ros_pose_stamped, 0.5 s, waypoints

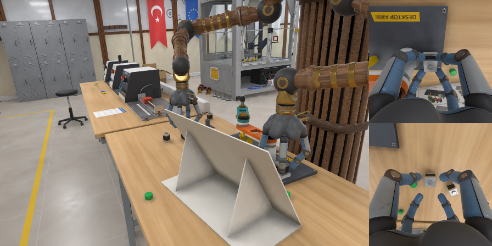R 599 -118 81, 0 0 -100, 85 -53 0, 70, tips 0 -45 179, 45 0 179, 0 45 179, -44 0 179. L 383 339 59, 0 1 -100, -80 60 1, 47, tips 0 33 178, 33 0 179, 0 -34 178, -33 0 179. Base. Camera 890 993 491, -24 -91 -33, -96 27 -6
right_pose: {position: {x: 0.5994, y: -0.1184, z: 0.0810}, orientation: {x: 0.874, y: 0.486, z: -0.001, w: 0.001}}
right_gripper: {position: 0.0697}
right_thumb: {thumb_x: 0.0000, thumb_y: -0.0447, thumb_z: 0.1789}
right_index: {index_x: 0.0445, index_y: 0.0002, index_z: 0.1789}
right_middle: {middle_x: -0.0001, middle_y: 0.0446, middle_z: 0.1789}
right_ring: {ring_x: -0.0444, ring_y: -0.0003, ring_z: 0.1788}
left_pose: {position: {x: 0.3833, y: 0.3389, z: 0.0588}, orientation: {x: -0.447, y: 0.894, z: 0.005, w: 0.000}}
left_gripper: {position: 0.0469}
left_thumb: {thumb_x: 0.0000, thumb_y: 0.0329, thumb_z: 0.1781}
left_index: {index_x: 0.0328, index_y: 0.0001, index_z: 0.1786}
left_middle: {middle_x: -0.0003, middle_y: -0.0337, middle_z: 0.1780}
left_ring: {ring_x: -0.0332, ring_y: 0.0005, ring_z: 0.1786}
base: {forward: 0.0000, left: 0.0000, turn_left: 0.000}

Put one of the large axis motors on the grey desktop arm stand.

right_pose: {position: {x: 0.5995, y: -0.1184, z: 0.0809}, orientation: {x: 0.874, y: 0.486, z: -0.001, w: 0.001}}
right_gripper: {position: 0.0698}
right_thumb: {thumb_x: 0.0000, thumb_y: -0.0443, thumb_z: 0.1789}
right_index: {index_x: 0.0441, index_y: 0.0004, index_z: 0.1790}
right_middle: {middle_x: -0.0001, middle_y: 0.0439, middle_z: 0.1792}
right_ring: {ring_x: -0.0439, ring_y: -0.0003, ring_z: 0.1791}
left_pose: {position: {x: 0.3831, y: 0.3388, z: 0.0528}, orientation: {x: -0.447, y: 0.894, z: 0.005, w: 0.000}}
left_gripper: {position: 0.0320}
left_thumb: {thumb_x: 0.0000, thumb_y: 0.0287, thumb_z: 0.1764}
left_index: {index_x: 0.0250, index_y: -0.0003, index_z: 0.1756}
left_middle: {middle_x: -0.0003, middle_y: -0.0275, middle_z: 0.1755}
left_ring: {ring_x: -0.0262, ring_y: 0.0000, ring_z: 0.1759}
base: {forward: 0.0000, left: 0.0001, turn_left: 0.000}
